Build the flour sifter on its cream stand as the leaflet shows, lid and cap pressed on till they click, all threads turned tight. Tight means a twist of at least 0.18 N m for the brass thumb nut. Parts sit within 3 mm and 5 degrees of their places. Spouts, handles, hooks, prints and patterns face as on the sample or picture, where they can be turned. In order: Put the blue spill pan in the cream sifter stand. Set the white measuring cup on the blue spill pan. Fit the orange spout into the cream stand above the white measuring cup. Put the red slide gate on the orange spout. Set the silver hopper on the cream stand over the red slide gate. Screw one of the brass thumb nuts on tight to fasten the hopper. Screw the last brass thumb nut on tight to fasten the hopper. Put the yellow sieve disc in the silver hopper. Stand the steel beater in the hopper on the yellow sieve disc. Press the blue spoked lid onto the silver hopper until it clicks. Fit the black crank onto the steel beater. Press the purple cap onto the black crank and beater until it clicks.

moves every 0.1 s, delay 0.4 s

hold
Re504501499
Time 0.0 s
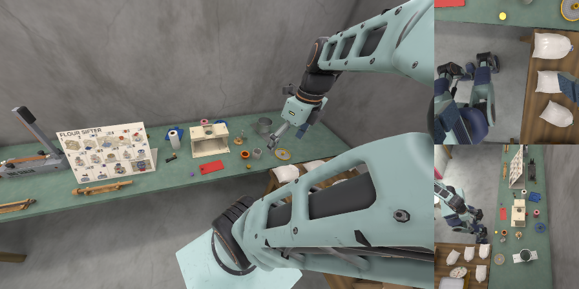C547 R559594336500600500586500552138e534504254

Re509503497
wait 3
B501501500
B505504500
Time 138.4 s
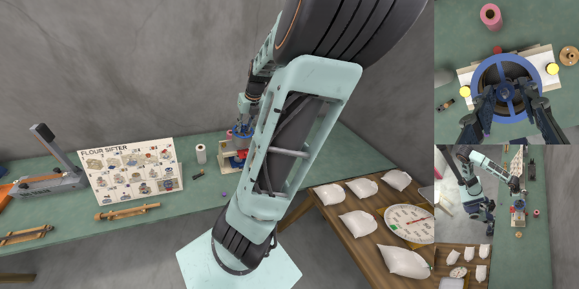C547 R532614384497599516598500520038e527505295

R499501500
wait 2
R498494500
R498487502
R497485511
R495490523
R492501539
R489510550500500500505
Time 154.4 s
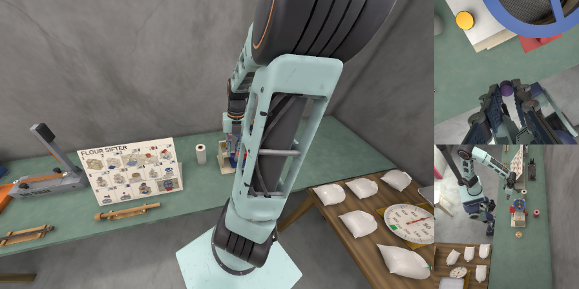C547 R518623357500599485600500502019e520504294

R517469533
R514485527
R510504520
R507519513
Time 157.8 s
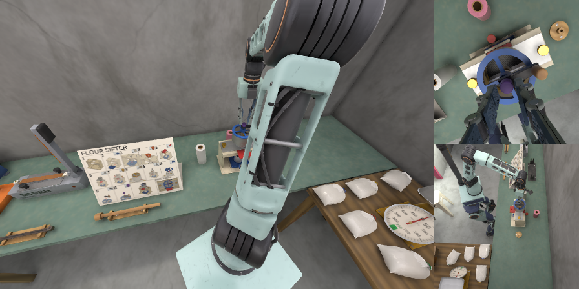C547 R532603385500600499600500502026e526508302

R500500500
hold
hold
hold
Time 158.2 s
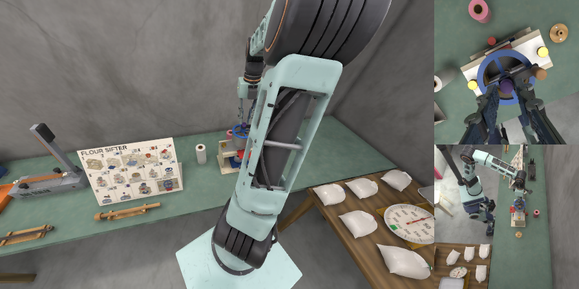C547 R532603385500600500600500502025e526507301

hold
R500503500
R500506500
R500508500
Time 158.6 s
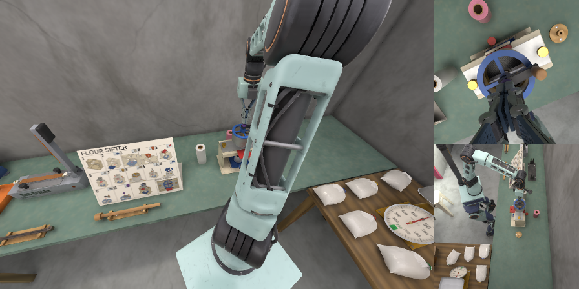C547 R532603385500600500600500502000e526507301

R500508500
R500511500
R500515500
R500517500
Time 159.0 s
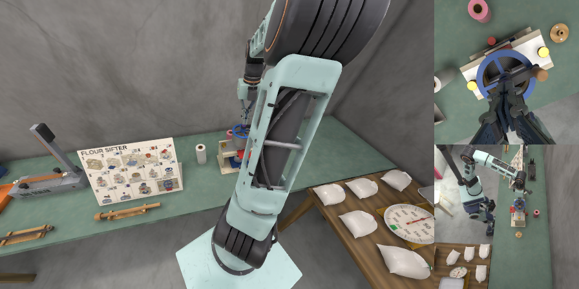C547 R532604385500600500600500502000e526507301

R500519500
R500519500
hold
hold
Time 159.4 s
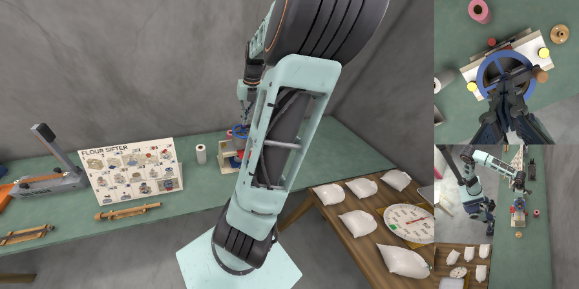C547 R532605386501600501600499502000e526507302

R500513500
R500503500e504501500
R500485500
R500466498500500500540
R499457490500500500540
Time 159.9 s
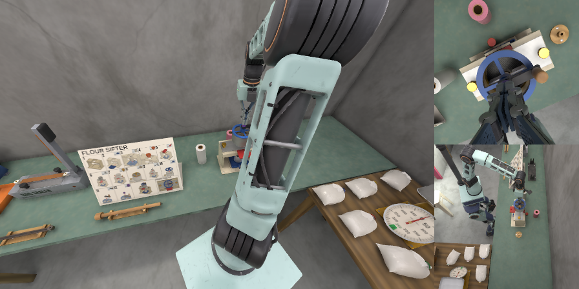C547 R532605386501600502600499502000e526507302

R498464483500500500540
R498477484500500500540
R497488486500500500540
R498496492499500500540
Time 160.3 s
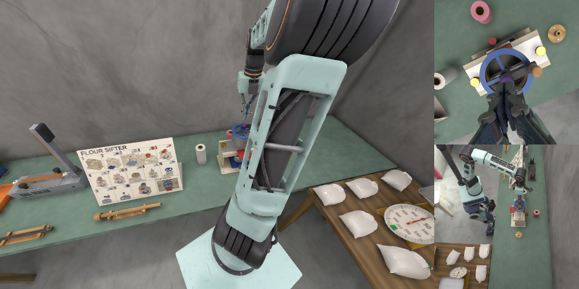C547 R532595384500600501600500502004e525506299

R500499497499500500540
R500500501
R500500501
hold
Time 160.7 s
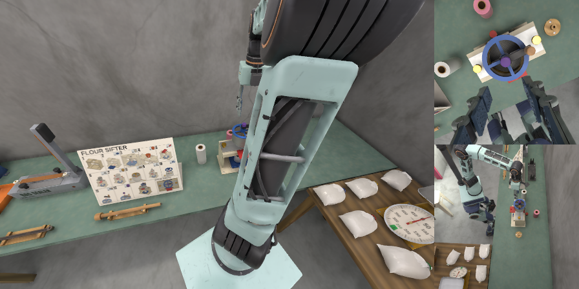C547 R531586378500600501600500502057e522503291

hold
hold
hold
hold
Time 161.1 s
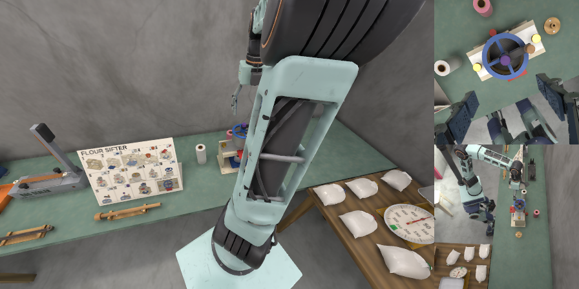C547 R531586377500600500600500502090e521503291

hold
hold
hold
hold
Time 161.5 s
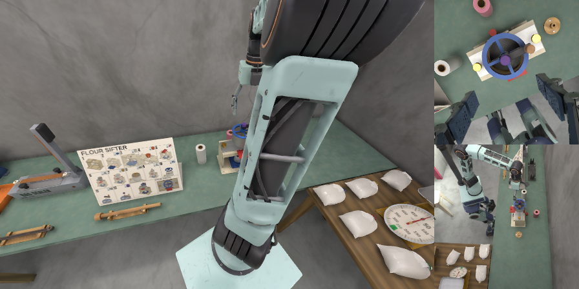C547 R531586377500600500600500502090e521503291

hold
hold
hold
hold
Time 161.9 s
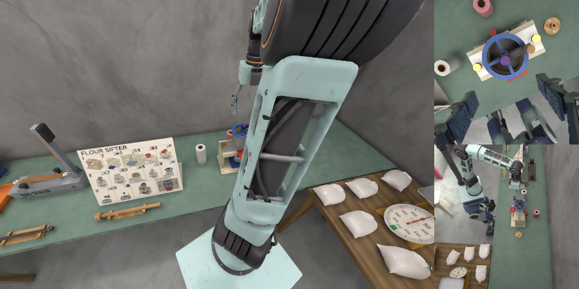C547 R531586377500600500600500502090e521503291

done
